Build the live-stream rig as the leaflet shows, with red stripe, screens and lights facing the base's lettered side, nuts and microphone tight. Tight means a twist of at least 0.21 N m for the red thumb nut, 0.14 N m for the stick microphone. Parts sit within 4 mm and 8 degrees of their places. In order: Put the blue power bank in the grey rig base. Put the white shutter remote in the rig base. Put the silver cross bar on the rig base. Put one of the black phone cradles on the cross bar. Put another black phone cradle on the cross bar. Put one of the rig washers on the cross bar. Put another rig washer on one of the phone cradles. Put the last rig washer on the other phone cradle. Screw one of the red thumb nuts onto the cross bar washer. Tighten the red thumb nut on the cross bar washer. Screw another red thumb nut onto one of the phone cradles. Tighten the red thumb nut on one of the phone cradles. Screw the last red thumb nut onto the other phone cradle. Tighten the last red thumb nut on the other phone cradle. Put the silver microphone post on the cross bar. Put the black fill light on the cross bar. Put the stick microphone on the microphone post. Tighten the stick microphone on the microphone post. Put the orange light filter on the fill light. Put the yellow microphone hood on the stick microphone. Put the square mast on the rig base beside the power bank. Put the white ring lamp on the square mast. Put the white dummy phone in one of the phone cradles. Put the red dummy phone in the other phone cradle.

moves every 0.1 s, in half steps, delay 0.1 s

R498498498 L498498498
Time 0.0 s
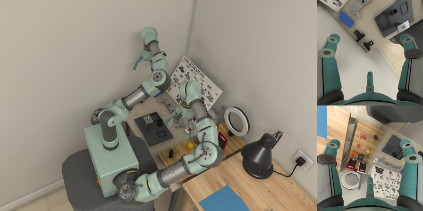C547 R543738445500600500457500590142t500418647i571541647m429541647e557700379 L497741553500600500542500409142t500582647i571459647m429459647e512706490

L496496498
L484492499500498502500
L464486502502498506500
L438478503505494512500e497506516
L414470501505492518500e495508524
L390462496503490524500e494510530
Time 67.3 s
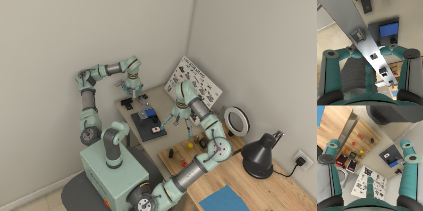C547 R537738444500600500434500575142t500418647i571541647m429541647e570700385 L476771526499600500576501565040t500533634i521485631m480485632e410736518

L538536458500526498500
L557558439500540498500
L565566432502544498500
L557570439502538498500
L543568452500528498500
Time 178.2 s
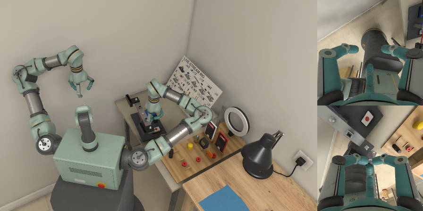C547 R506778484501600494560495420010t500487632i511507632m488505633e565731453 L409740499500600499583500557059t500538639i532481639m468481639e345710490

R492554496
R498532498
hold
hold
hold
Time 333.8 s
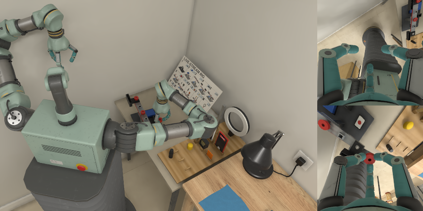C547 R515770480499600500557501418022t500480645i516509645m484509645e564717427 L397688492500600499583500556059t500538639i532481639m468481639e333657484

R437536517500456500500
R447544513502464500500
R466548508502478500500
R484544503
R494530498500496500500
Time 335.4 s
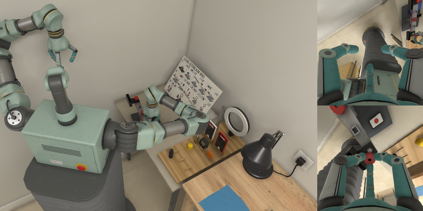C547 R504782483499600500577501436022t500480645i516509645m484509645e558724437 L397688492500600499583500556059t500538639i532481639m468481639e333657484

R502498498
hold
Rt500522488i480482486
hold
hold
R498508498
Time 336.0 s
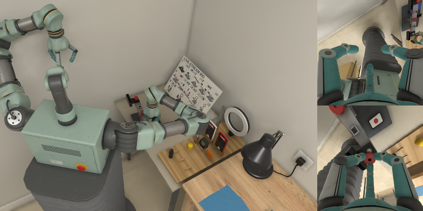C547 R504782483499600500577501436022t500480645i517509645m484509645e558724437 L397688492500600499583500556059t500538639i532481639m468481639e333657484

R498516500502500502500i478483485m520484486
R498524500
R498522502
R498516500
R498510498
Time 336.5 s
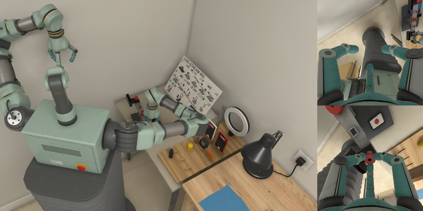C547 R504786484499600501577502436022t500480645i517509645m484509645e558726436 L397688492500600499583500556059t500538639i532481639m468481639e333657484

hold
R500502496
R500502496
R500502494
R498504496
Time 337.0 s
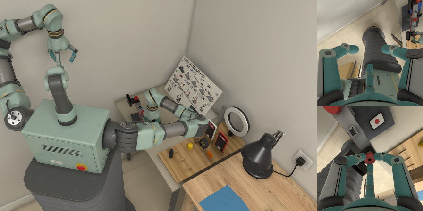C547 R504788484499600501577502436022t500480645i517509645m484509645e557727436 L397688492500600499583500556059t500538639i532481639m468481639e333657484

hold
R498504498
hold
hold
hold
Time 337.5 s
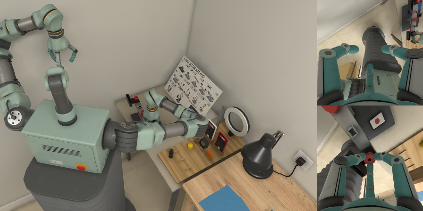C547 R504789484499600501577502436022t500480645i517509645m484509645e557728436 L397688492500600499583500556059t500538639i532481639m468481639e333657484

R500502498
R500504498
R500506498i479484485m519484487
hold
hold
R500500498500546500500t500521489i481485487m518485488
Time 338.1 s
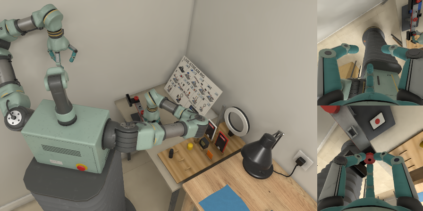C547 R504790484498600501577502436022t500480645i516508645m484509645e557728436 L397688492500600499583500556059t500538639i532481639m468481639e333657484

R500500498498592502500t500518491i484487490m514486491
R500500498498628502500t500516492i487488492m512488493
R500500498498640502500t500515493i489490493m510489494
R500500498498644500500t500514493i490490494m510490494
R500500498498644500500t500513494i491491495m509491495
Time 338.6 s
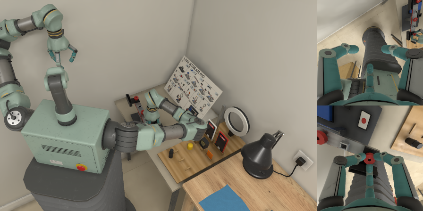C547 R504790484498600502517502402023t500479645i516509645m483508645e556732434 L397688492500600499583500556059t500538639i532481639m468481639e333657484

R500500498498644500500i492491495e492524498
R502500498498636502500t500512495i492492496m508492496e494512500
R502500498498598502500i493492496
hold
hold
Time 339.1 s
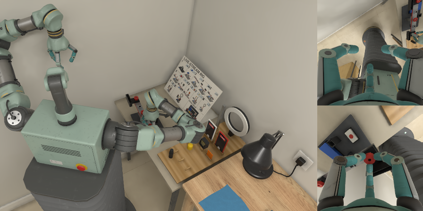C547 R504790484498600502433500426023t500479645i516509645m482509646e555737434 L397688492500600499583500556059t500538639i532481639m468481639e333657484

Rm508492495
Rt500511495
R502500496500502498500
hold
hold
hold
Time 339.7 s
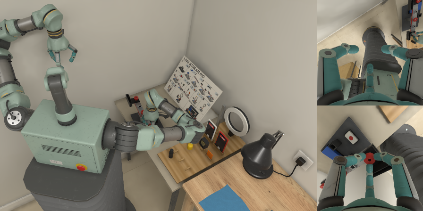C547 R504790484499600502430500429023t500479645i516509645m482509646e555737434 L397688492500600499583500556059t500538639i532481639m468481639e333657484

Rt500506498i497496498m504496498
Rt500501500i499500500m500500501
R502496498t500499500i501500500m499500500
R498490498498500498500i501500500
R498488498496476496500
R496488498498432498500t500499500i501500500m500500499
R498492498500392498500
R498496498500370500500
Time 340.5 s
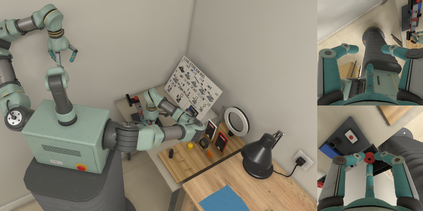C547 R504789484500600500440500420027t500477646i518510646m481509646e555735436 L397688492500600499583500556059t500538639i532481639m468481639e333657484

R498496498500364500500i502501500m498502500
R500496498500362500500i503502500m498502501
R500496498500360500500i503502501
R500498498500360500500t500499501m499501501
R498498498500360500500
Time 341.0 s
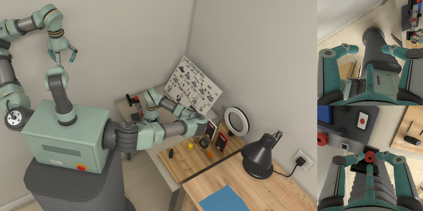C547 R504788484500600500533500406031t500477646i520511646m479511646e557727438 L397688492500600499583500556059t500538639i532481639m468481639e333657484

R498498498500362502500m500501500
R498496498500362502500t500499500
R500496498500360500500
R500496498500360500500
R500498498500360500500
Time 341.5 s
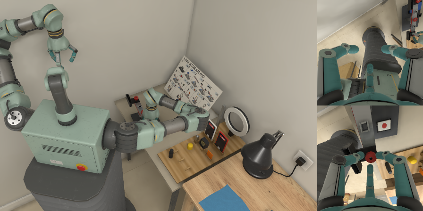C547 R503788484500600500598500479033t500475647i521512647m479512646e558719440 L397688492500600499583500556059t500538639i532481639m468481639e333657484

R498498498500362500500
R498498498500362500500
R498496498500360500500
R498496498500360500500
R500500498500384500500t500509500i493496500m507496500
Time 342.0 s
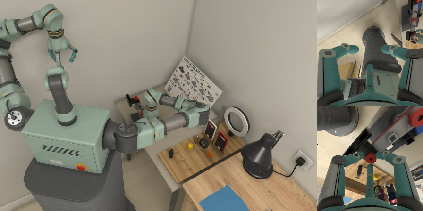C547 R503788484500600500569500572034t500475647i521512647m479512646e558713442 L397688492500600499583500556059t500538639i532481639m468481639e333657484

R500504498500428500500t500502499i498499499m502499499
R500506498t500506498i493496497m507496497
Rt500505500i499500500m500501500
R498502498500524500500t500503501i501501501m499502501
R498500498500568500500t500500499i497498499m503499499
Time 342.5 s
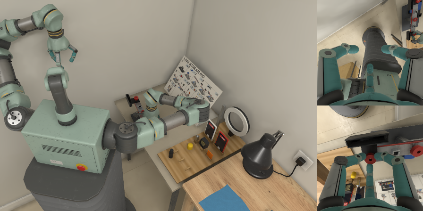C547 R504789484500600500524500597025t500481646i518510646m481510646e557710443 L397688492500600499583500556059t500538639i532481639m468481639e333657484

R498500498500610500500t500504497i491494496m509495496
R500500498500632500500t500508495i486493493m514491493
R500498498500638500500t500505498i491498496m508494496
R500498496500638500500i490498496m508493496
R500498496500640500500t500506497i488498495m509493495
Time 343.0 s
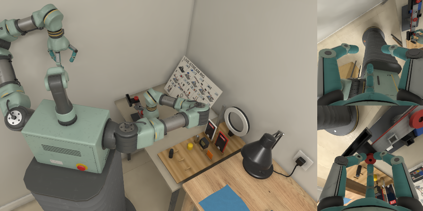C547 R503789484500600500581500558023t500481645i518508645m483511645e558714442 L397688492500600499583500556059t500538639i532481639m468481639e333657484

R500498496500640500500t500507497i487498495m511492495
R500498494500640500500i486498494m511491494
R500498494500640500500
R498498494500640500500
R498498494500640500500e493544490
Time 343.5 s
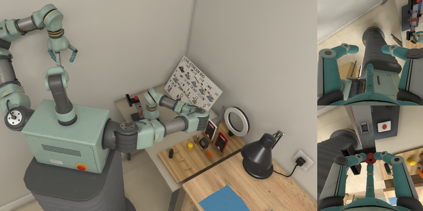C547 R504789484500600500592500461023t500481645i518508645m483510645e558721439 L397688492500600499583500556059t500538639i532481639m468481639e333657484

R498498494500640500500
R498498494500640500500
R496498494498640500500t500508496i486499494
R496498494498640500500
R496498494498640500500
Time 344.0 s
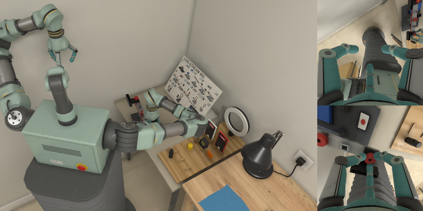C547 R504789484500600501515501401023t500481646i517508645m482509645e557729437 L397688492500600499583500556059t500538639i532481639m468481639e333657484

R496498494500638500500
R496498494500614500500i486500495
R496498496500572500500
hold
hold
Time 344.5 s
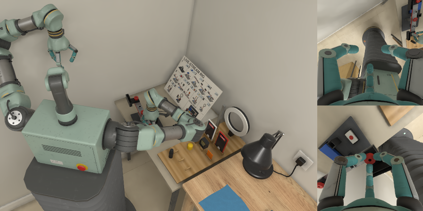C547 R504789484500600500432500426023t500480645i516508645m481508645e555736435 L397688492500600499583500556059t500538639i532481639m468481639e333657484

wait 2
Rt500504499i494500498m507497498
Rt500499500i500499500m501500500
R494496496t500498500i501501500m499501500
R496492496
R498490498500474500500
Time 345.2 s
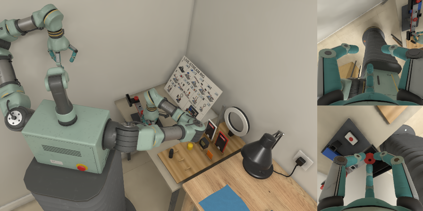C547 R504789484500600500429500429026t500478646i517508646m480509646e555736435 L397688492500600499583500556059t500538639i532481639m468481639e333657484

R498490500500432500500i501501500m499501500
R498494500500390500500m499500500
R500496498500370500500
R500496498500362500500t500499500i502501500m499501500
R500496498500362500500t500498501i503502501m499502501
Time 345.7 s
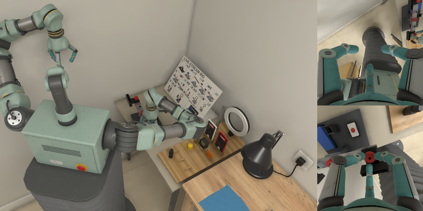C547 R503788484500600500473500404028t500478646i518510645m479509646e556731437 L397688492500600499583500556059t500538639i532481639m468481639e333657484

R500496498500360500500
R500498498500360500500t500498501m500502501
R500498498500360500500
R498498496500362502500i501501500m500501500
R498496498500362502500
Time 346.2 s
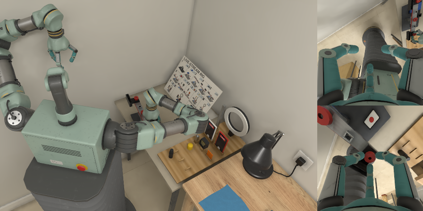C547 R504788484500600500568500427032t500476647i521512646m479512647e557723439 L397688492500600499583500556059t500538639i532481639m468481639e333657484

R500496498500362502500
R500498498500360500500
R500498498500360500500
R498498498502360500500
R498496498500362500500
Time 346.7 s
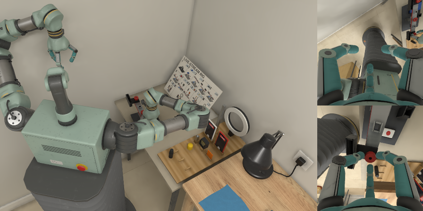C547 R504788484500600500598500520034t500475647i521513646m478512647e558716441 L397688492500600499583500556059t500538639i532481639m468481639e333657484

R498496498500362500500
R498496498500360500500
R500500498500384500500t500509500i493496500m508496500
R500504498500428500500t500502499i499499499m502499499
R500506498t500506498i493496498m507496497
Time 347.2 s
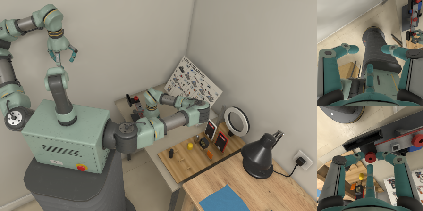C547 R504788484500600500537500593031t500477647i520512646m480512647e558710443 L397688492500600499583500556059t500538639i532481639m468481639e333657484

Rt500505500i501500500m501500500
R498502496500524500500t500501501i502501501m499501501
R498500496500568500500t500501499i497498499m504498499
R498502498500608500500t500505497i490494496m510494495
R500500498500632500500t500509495i486492493m513490492
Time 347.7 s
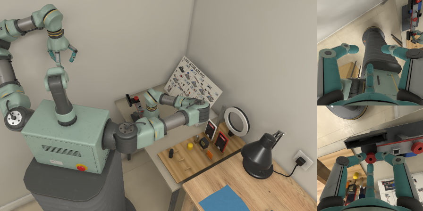C547 R504789484500600500536500593026t500481647i519511646m482512647e558710443 L397688491500600499583500556059t500538639i532481639m468481639e333657484

R500500496500640500500i487494494m512491494
R498500496500642500500
R498500496500642500500t500505498i491497497m507494497
R500500496500642500500t500502499i495499498m504496498e497544488
R500500496500642500500m504495498
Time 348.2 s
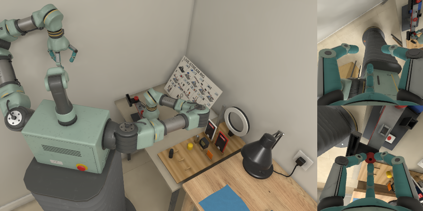C547 R504789484500600500598500522023t500482646i518510645m484511646e558717441 L397688492500600499583500556059t500538639i532481639m468481639e333657484

R500500496500642500500
R500500496500642500500
R498500496500642500500
R498500496500642500500
R498500498500642500500
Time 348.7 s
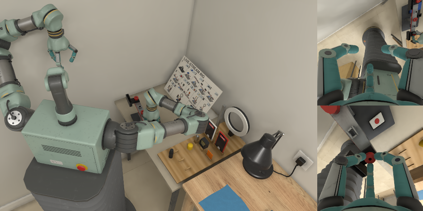C547 R504789484500600500570501428024t500480646i518510645m483510646e557725438 L397688492500600499583500556059t500538639i532481639m468481639e333657484

R500500498500642500500
R500498498500640500500
R500498496500640500500
R500500496498640500500
R500500496498616500500t500505498i496499499m503495498
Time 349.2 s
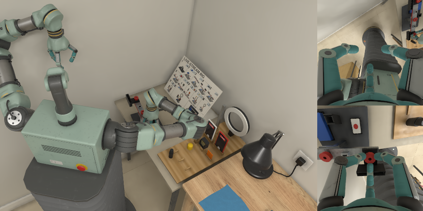C547 R504789484500600501475501403023t500480646i517510645m483510646e556732436 L397688492500600499583500556059t500538639i532481639m468481639e333657484

R500500498498574498500
R500500496500532498500i497499499m504496498
Ri498499499
hold
hold
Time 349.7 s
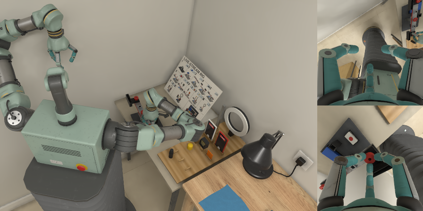C547 R504789484500600500430500429023t500480646i516510645m482509646e555736435 L397688492500600499583500556059t500538639i532481639m468481639e333657484

Rt500502499i499499500m502498499
Rt500499500i499500500m500499500
R500496498t500498500i501501500m499501500
R500492498m499501500
R498490498500474500500i501501500
R498492498500432500500t500499500i501501500m499501500
R498494498500392500500i502501500m498501500
R500496498500370500500t500498500i503501501m498502500
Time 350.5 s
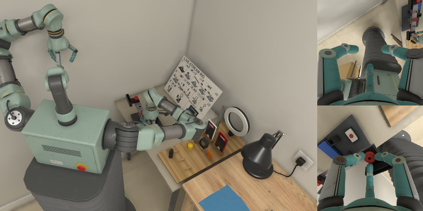C547 R503788484500600500446500416028t500477646i517512645m481510646e555734436 L397688492500600499583500556059t500538639i532481639m468481639e333657484

R500496498500362500500i503501501
R500496498500360500500
R498498498500360500500i502500501
R498498498500362502500m499501501
R498498498500362502500
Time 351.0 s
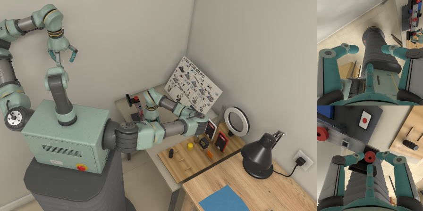C547 R504788484501600500543500410033t500476646i521512646m479512646e557726438 L397688492500600499583500556059t500538639i532481639m468481639e333657484

R500496498500362500500
R500496498500360500500
R500498496500360500500
R500498496500360500500
R500498498500362500500
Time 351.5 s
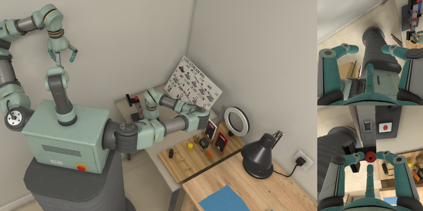C547 R504788484500600500599500489034t500476646i522512647m478513647e558719440 L397688492500600499583500556059t500538639i532481639m468481639e333657484

R498496498500362500500e499478510
R498496498500362500500
R498498498500360500500
R498498498500360500500
R498500498500384500500t500507501i493496500m508495500
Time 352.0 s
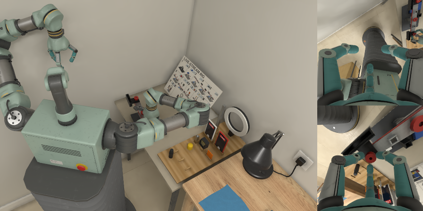C547 R504788484500600500561500579034t500476646i522512647m478513647e558713442 L397688492500600499583500556059t500538639i532481639m468481639e333657484

R500502498500428500500t500501500i498499499m503498499
R500504498t500505498i493496497m508495497
R498504498t500505500i496498500m501500500
R498502498500524500500t500503501i501501501
R498500496500568500500t500498500i499500500m502500499
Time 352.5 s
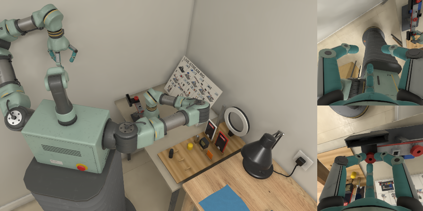C547 R504789484500600500524500597024t500481646i517510646m482510647e557710443 L397688492500600499583500556059t500538639i532481639m468481639e333657484

R500502498500608500500t500502498i494496497m509496496
R498502498500632500500m508495497
R500500498500640500500i494498497m506495497
R500500496500642500500i494500498
R500500496500642500500
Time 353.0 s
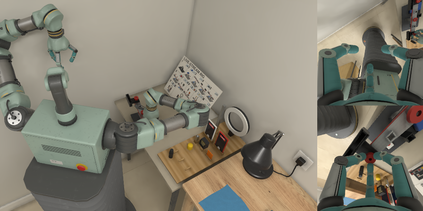C547 R504789484500600500586500551023t500480646i517508646m483510646e558715441 L397688492500600499583500556059t500538639i532481639m468481639e333657484

R498500496500642500500m504495498
R498500496500642500500i493501498
R500500496500642500500
R500500496500642500500m504495498
R500500496500642500500
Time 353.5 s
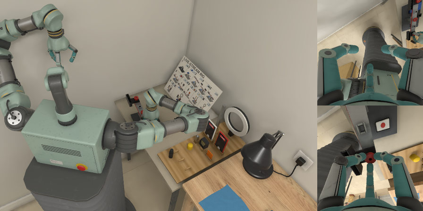C547 R504789484500600500588500453023t500480646i517509646m483509646e558721439 L397688492500600499583500556059t500538639i532481639m468481639e333657484

R498500496500642500500
R498500494500642500500i494500498
R498500494500642500500
R498500496498642500500
R498500496498642500500
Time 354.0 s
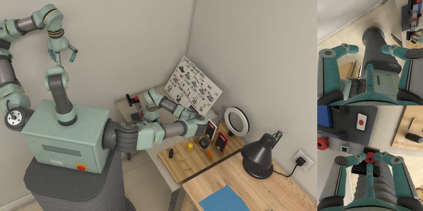C547 R504789484500600501506501400023t500480646i517509645m483509646e557728437 L397688492500600499583500556059t500538639i532481639m468481639e333657484

R498500496498642500500
R498500496500616500500
R498500496500574500500
Rt500505498i496500499
hold
